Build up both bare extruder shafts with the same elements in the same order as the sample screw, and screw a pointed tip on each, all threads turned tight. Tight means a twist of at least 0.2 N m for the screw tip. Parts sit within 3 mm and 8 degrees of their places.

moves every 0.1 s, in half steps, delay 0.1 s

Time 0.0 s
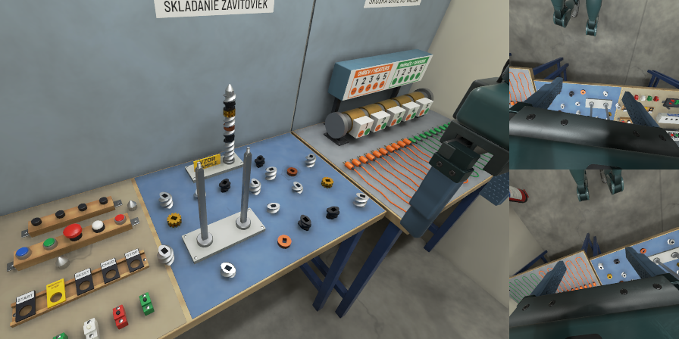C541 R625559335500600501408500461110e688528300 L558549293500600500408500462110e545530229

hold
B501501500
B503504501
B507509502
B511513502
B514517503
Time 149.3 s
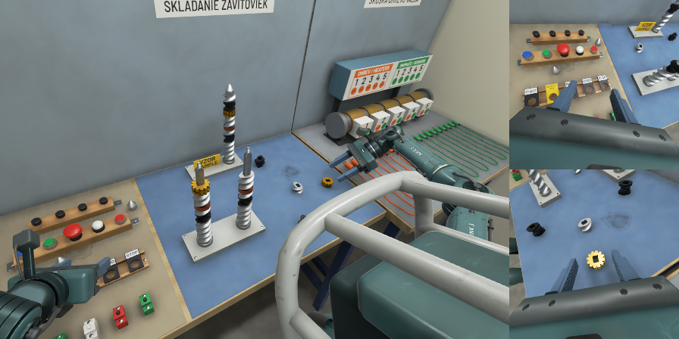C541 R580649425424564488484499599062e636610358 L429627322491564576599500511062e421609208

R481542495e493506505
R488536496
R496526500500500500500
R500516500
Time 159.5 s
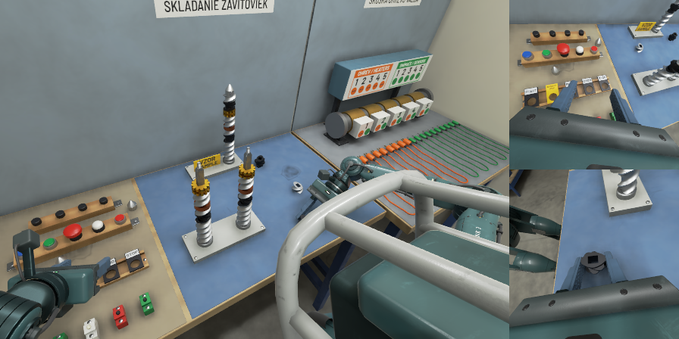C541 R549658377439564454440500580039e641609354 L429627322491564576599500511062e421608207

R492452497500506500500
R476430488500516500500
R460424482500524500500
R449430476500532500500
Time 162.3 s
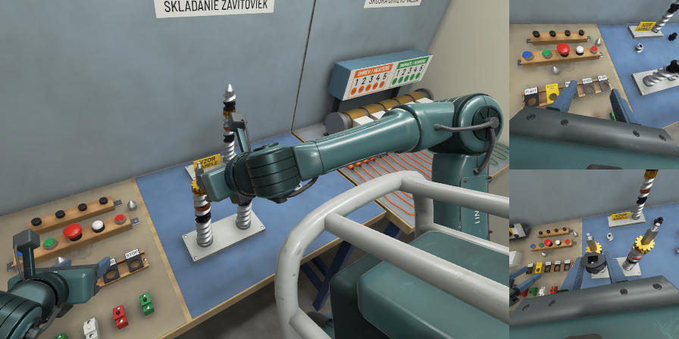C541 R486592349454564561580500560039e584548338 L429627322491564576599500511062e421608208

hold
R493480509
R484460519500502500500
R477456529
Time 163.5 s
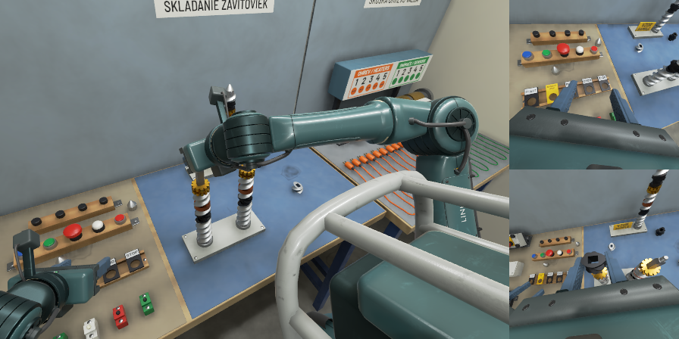C541 R478588359454565561580500560039e578551340 L429627322491564576599500511062e421609208

R500528500
R502540499
R501552502
R501546502
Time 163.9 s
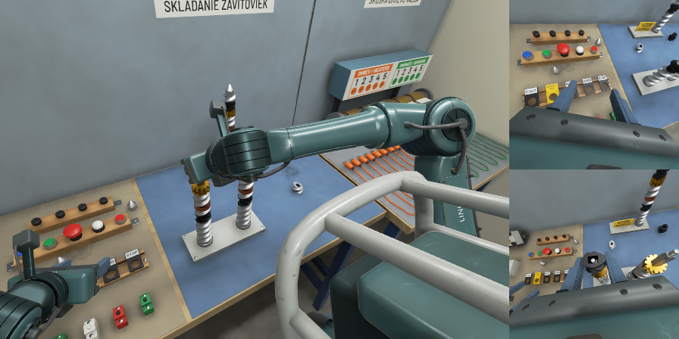C541 R478594359454564561580500560039e577552341 L429627322491564576599500511062e421609208

R501532502
R501518502
hold
hold
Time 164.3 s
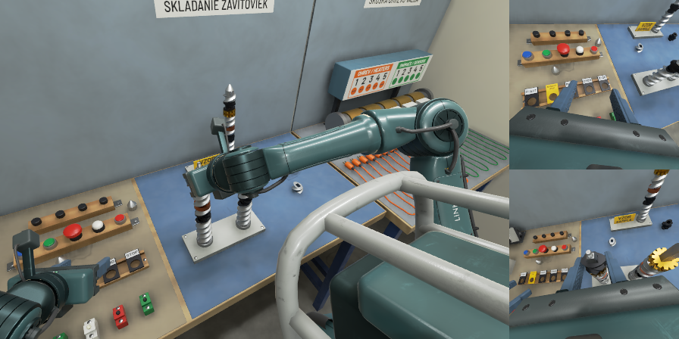C541 R478601359454564561580501560039e576553342 L429626321491564576599500511062e421608208

R503508501498502496523
hold
hold
hold
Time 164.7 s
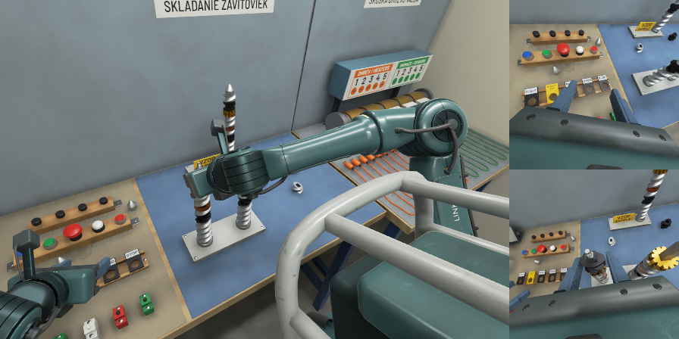C541 R478602359455564562581500559049e576553342 L429627322491564576599500511062e421609208

R499498498
hold
hold
hold
R515492485
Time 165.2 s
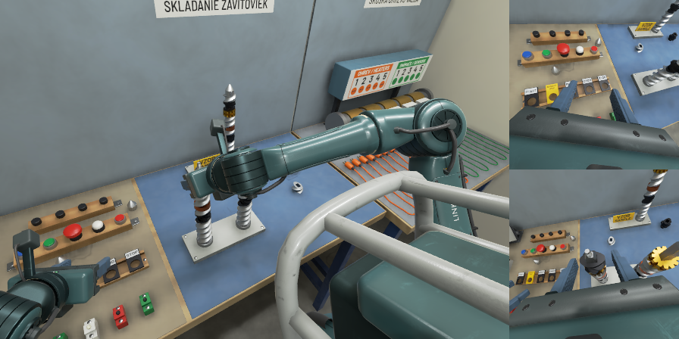C541 R478602359455565562581500559062e576553342 L429627322491564576599500511062e421609208

R534480473
R557464476e557478487
R572452492500502500500
R578446516
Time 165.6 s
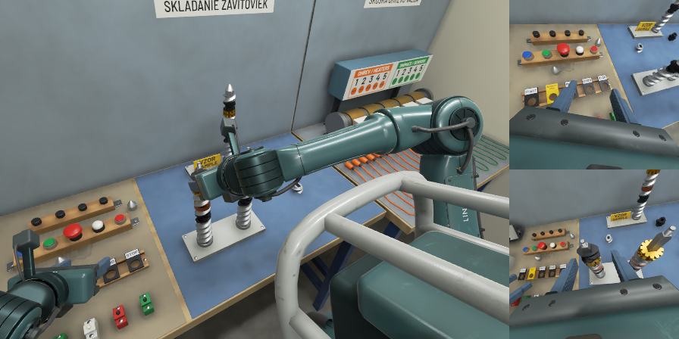C541 R485598355455565562581500559062e582551341 L429627322492564576599500511062e421608208

R575446541500504500500
R562452567
R548462584
R527478597500498500500e537528526
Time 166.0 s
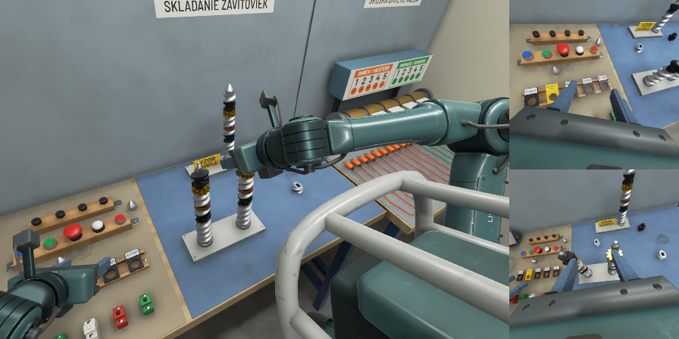C541 R502585365456564563582500558062e602553344 L429627322491564576599500511062e421609207

R512494603500496500500e520530528
R501512603500496500500e505532533
R494528602500494500500e497536536
R493542598501492502500e498542538
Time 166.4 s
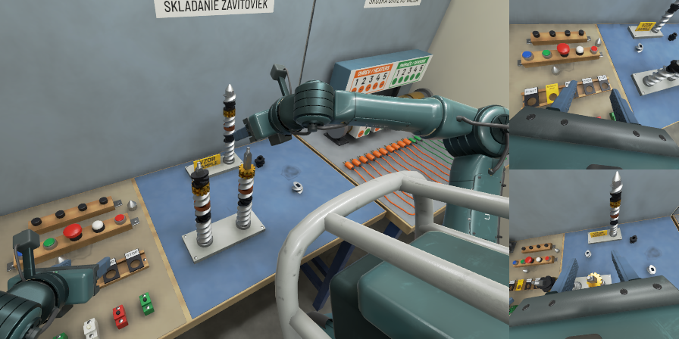C541 R504584384455565561580500560062e604558349 L429626322491564576599500511062e421608207

R497552592501490502500e500544537
R503560585500490500500
R509568581500488500500
R516574576501488502500
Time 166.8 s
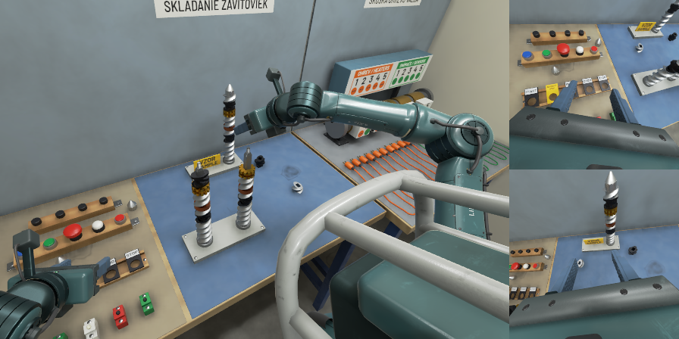C541 R504597407450565557575500566062e605570358 L429626322491564576599500511062e421608207

R523576571503488501500
R525576566502488499500
R528578562500488500500
R530582561501488502500
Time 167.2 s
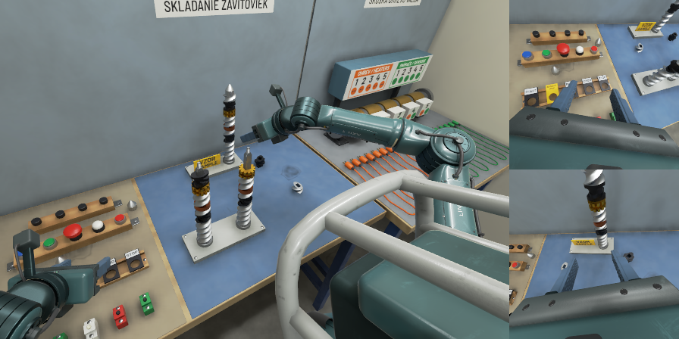C541 R508611420446565554570499572062e608579363 L429627322491564576599500511062e421608207

R531580561501490502500e512548514
R531580559500490500500
R529582560500488500500
R528582558500488500500
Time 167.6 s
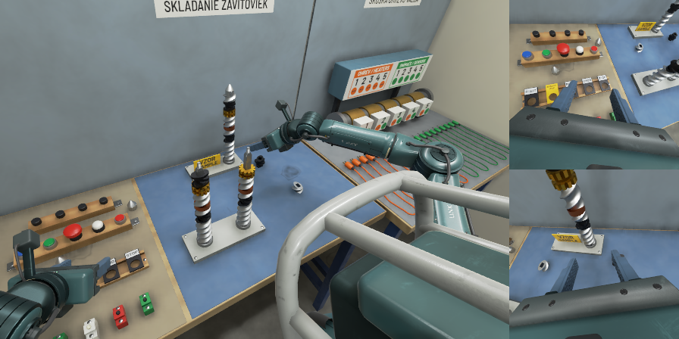C541 R514628434441564549564500577062e610591366 L429627322491564576599500511062e421609207

R527576556500488500500
R523560545502490499500
R515544531502494499500
R507524517
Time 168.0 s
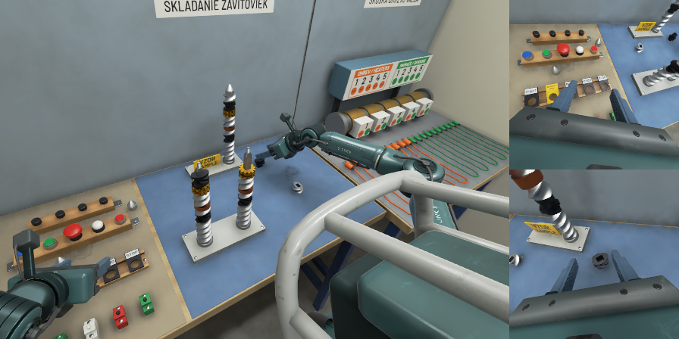C541 R520645445437565543557500582062e609603369 L429627322491564576599500511062e421608207

R502506506500498500500
R500498500
hold
hold
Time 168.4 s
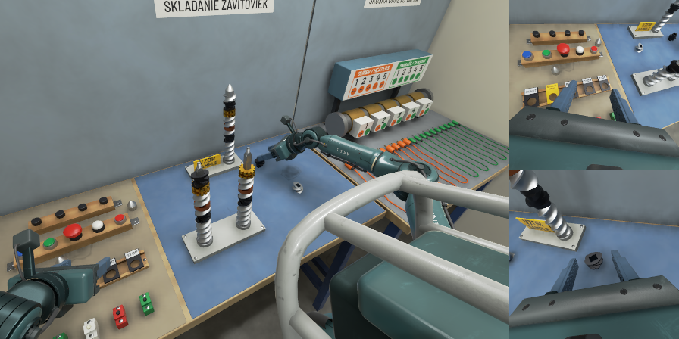C541 R521648447436564542555500583062e608606370 L429627322491564576599500511062e421608208

hold
hold
R497498499
hold
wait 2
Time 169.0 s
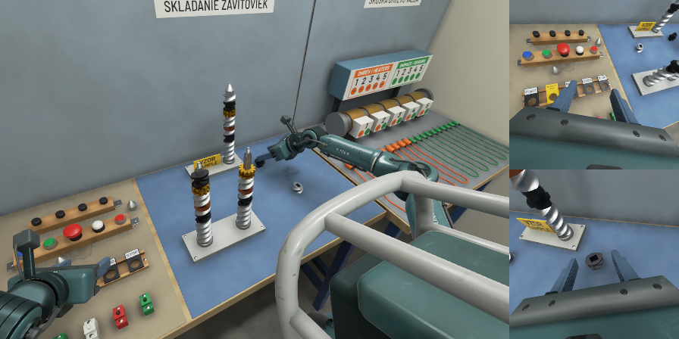C541 R520647447436565542555500583062e608606370 L429627322491564576599500511062e421608208

R491512504
R483524507
R480536508
R484540509
R491536504
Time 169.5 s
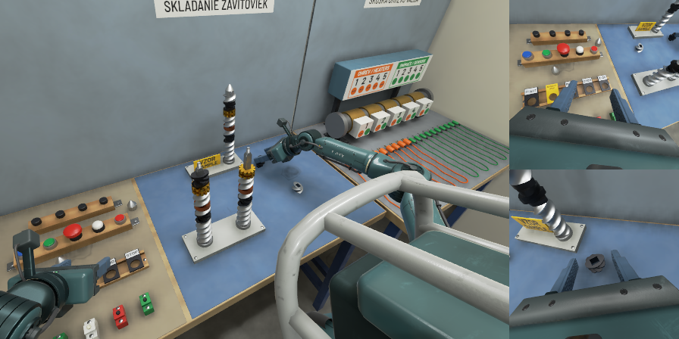C541 R517653448436565542555500583062e603610371 L429627322491564576599500511062e421608208

R498526501
R500512500
hold
R498500501
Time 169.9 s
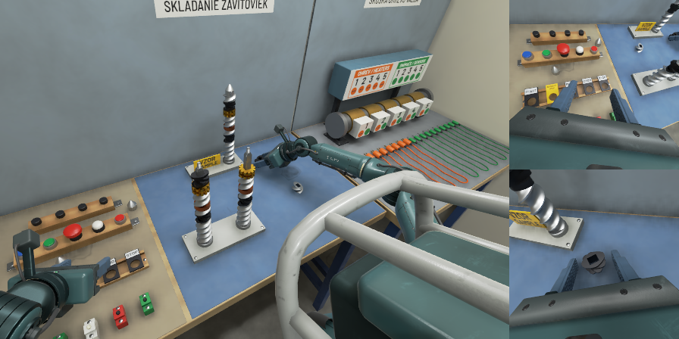C541 R517657449436565542555500583062e602611371 L429627322491564576599500511062e421608208

R500500500500500500460
R500500500500500500460
R500500500500500500460
R500500500500500500460
R500500500500500500460
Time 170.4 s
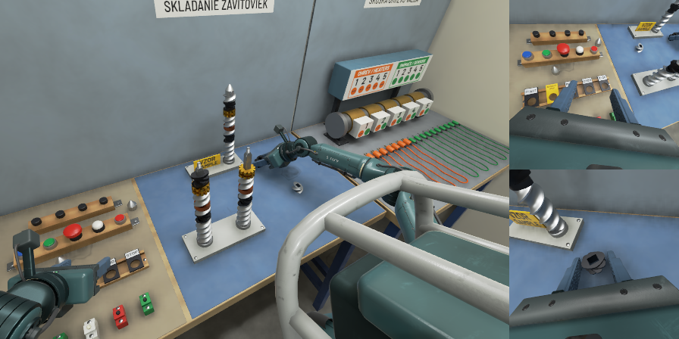C541 R516658449436565542555500583043e602611371 L429627322491564576599500511062e421608208

R500500500500500500490
R500500500500500500490
R500500500500500500490
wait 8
R503478497500502500500
R504452488
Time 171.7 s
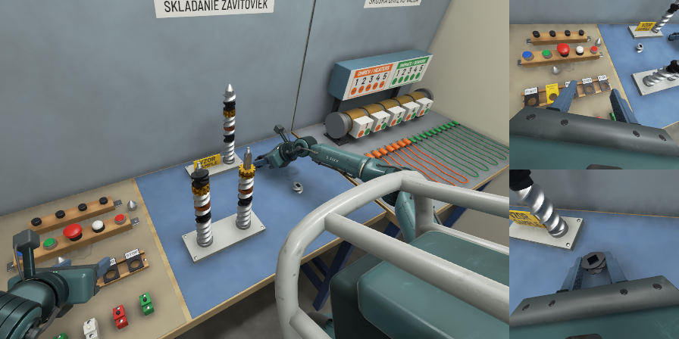C541 R516658449436564542555500583039e602611371 L429627322491564576599500511062e421608208

R506426467501508502500
R510418446500512500500e549424482
R515420427500516500500e554414473
R518432417498518501500e552428470
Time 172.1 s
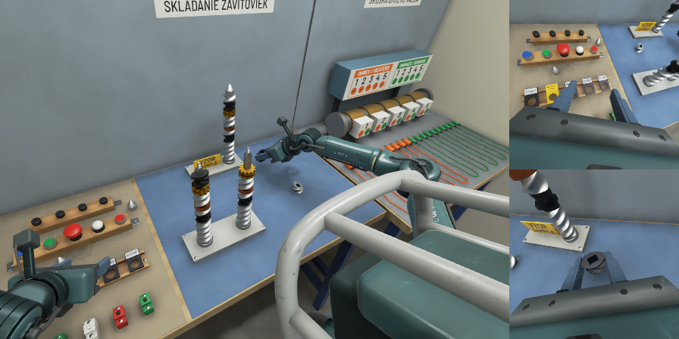C541 R518642441439564547561500579039e612596367 L429626322491564576599500511062e421608208

R519438410498520501500
R520438405499520498500
R518440406499520498500
R517440409500520500500
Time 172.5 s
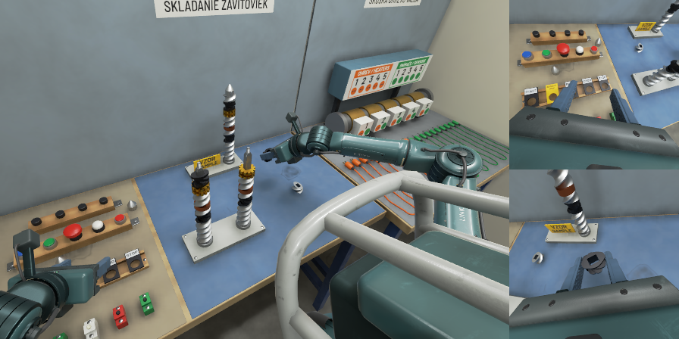C541 R522630424446564554570500571039e620587362 L429627322491564576599500511062e421609208

R515440410498522501500e520462475
R511440407497522499500e507456475
R505442407499522498500e495454478
R501442407499522498500e483448479
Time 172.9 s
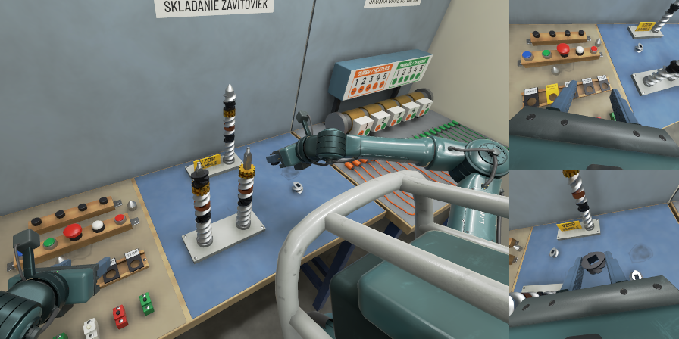C541 R526616402456564563582500557039e624577355 L429627322491564576599500511062e421609208

R494442405499522498500e467440479
R485444407499522498500e453434476
R473446407500524500500
R462448412500524500500
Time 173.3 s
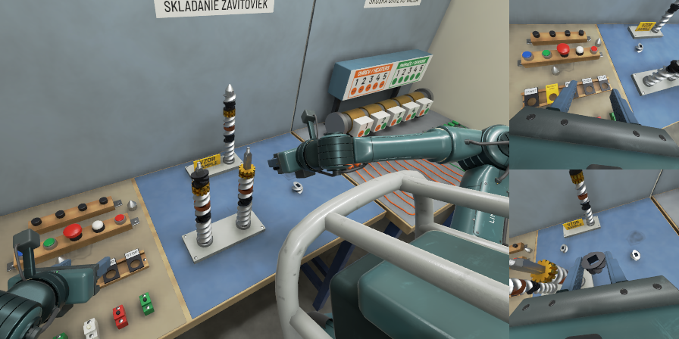C541 R524605384465564568589500545039e619567352 L429627322491564576599500511062e421608208

R448452420499524498500
R437456431499524498500
R440466449500518500500e409454462
R455478469500512500500e436472470
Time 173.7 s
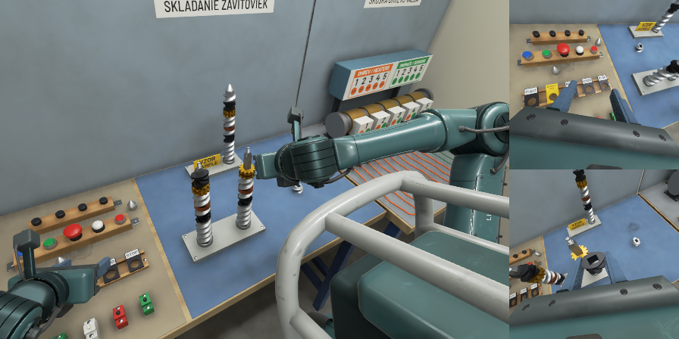C541 R514595367478565573596500528039e599553345 L429627322491564576599500511062e421608208

R477488486
hold
hold
hold
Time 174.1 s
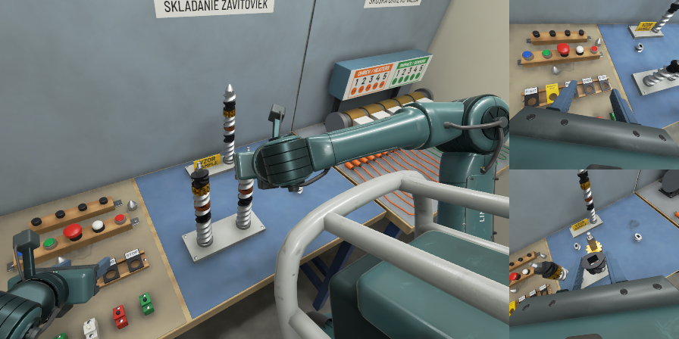C541 R508592362482565574597500523039e590550341 L429627322491564576599500511062e421608208

R496480512 L500500500
R493462525
R489456537
R488460544
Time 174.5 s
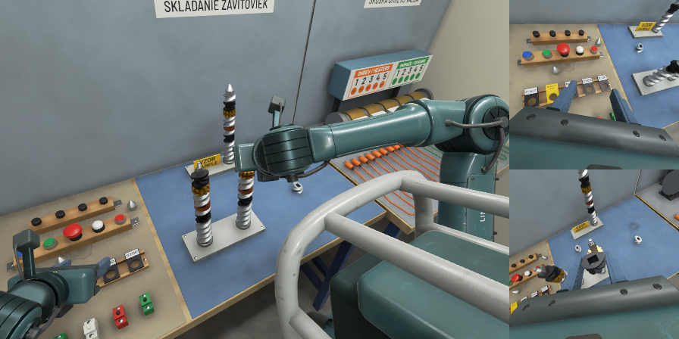C541 R507588365482565574597500523039e591550341 L429627322491564576599500511062e421608208

R489478548
R490498543
R494514526
R497522510
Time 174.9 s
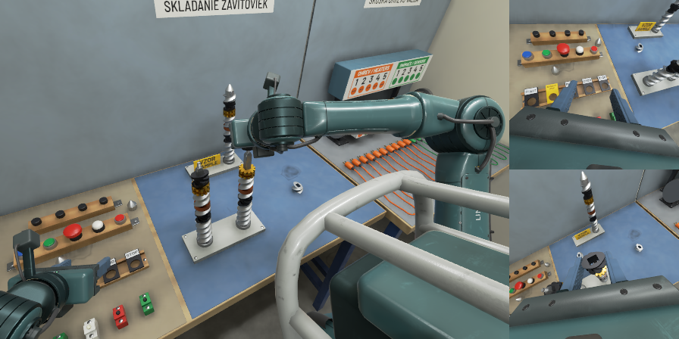C541 R505584374482565574597500523039e589552343 L429627322491564576599500511062e421608208

R500526500
R500526500
R500526500
R500528500
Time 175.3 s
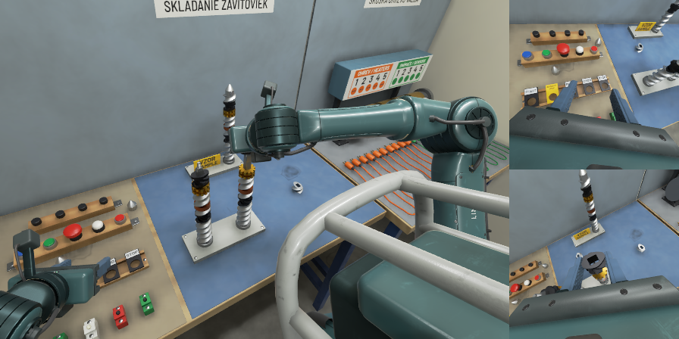C541 R504590375482565574597500523039e589553345 L429627322491564576599500511062e421608208

R500540500e497504503
R500552500
R500546500
R500534500
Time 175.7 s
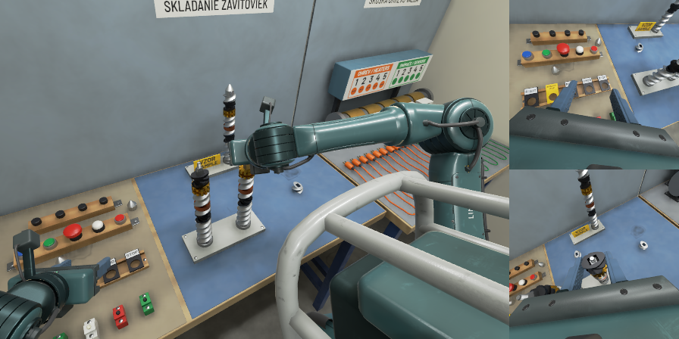C541 R504598375482564574597500523039e588555346 L429627322491564576599500511062e421608208

R500516500
hold
hold
R500508500497500499524
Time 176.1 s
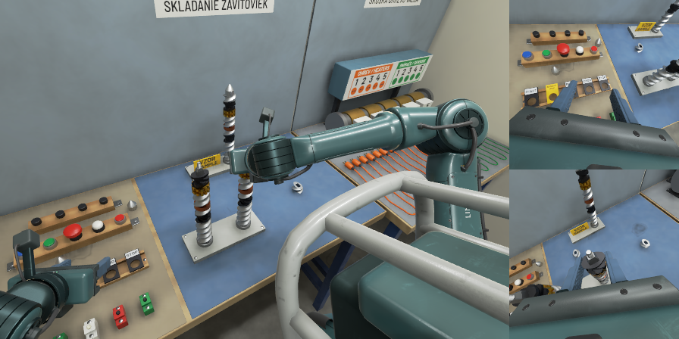C541 R504601375482564575597500523039e588555347 L429626322491564576599500511062e421608208

hold
hold
hold
hold
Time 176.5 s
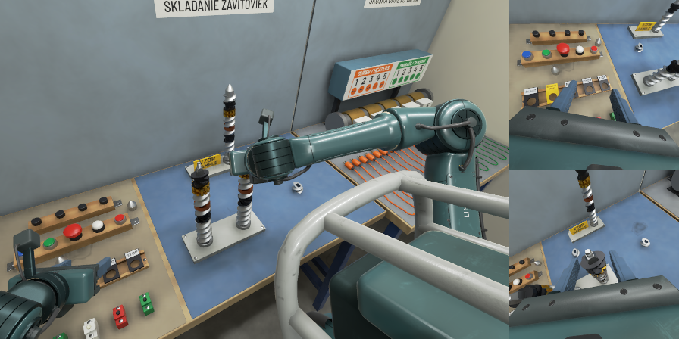C541 R504602375482565574597500523061e588555347 L429627322491564576599500511062e421609208

hold
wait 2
R509496479
R520494455
R539502447
